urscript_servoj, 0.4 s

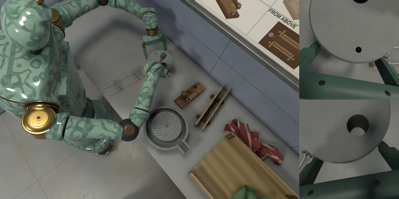R joints 84 14 -74 82 -131 81 -26, 584 53 119, 19 46 -87, 92 -39 0, 110. L joints 93 45 -86 86 -97 74 -63, 595 176 122, 11 -50 -86, -98 -22 0, 110. Torso joints 239. Base. Camera 445 -471 982, 7 39 -92, 99 -15 2
servoj([1.4726, 0.2447, -1.2976, 1.4358, -2.2795, 1.4091, -0.4509]) # right
rq_move(0) # right
servoj([1.6292, 0.7932, -1.5059, 1.5008, -1.6874, 1.2974, -1.1004]) # left
rq_move(0) # left
set_torso([0.239])
set_base([0.000, 0.000, 0.0000])

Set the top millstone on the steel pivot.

servoj([1.5230, 0.3039, -1.2670, 1.6738, -2.2958, 1.4750, -0.3144]) # right
rq_move(12) # right
servoj([1.6883, 0.8954, -1.4660, 1.7569, -1.6858, 1.3294, -0.9760]) # left
rq_move(12) # left
